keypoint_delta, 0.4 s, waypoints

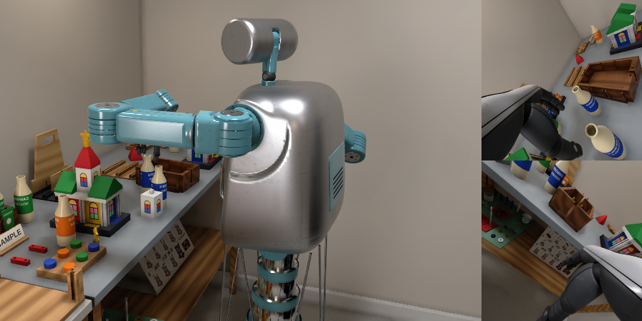R 54 664 1693, 8 100 -4, -91 9 40, 96, tips 15 -12 123, 21 106 124, 4 106 125. L -281 476 1488, -4 100 5, 66 6 -75, 68, tips 15 -6 124, 21 -88 125, 5 -88 125. Base. Camera 664, 1 31 95, 100 -4 0

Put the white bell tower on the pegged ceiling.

R500500500 L512529457530496509483506465t500500500i500500500m500500500 B500500500
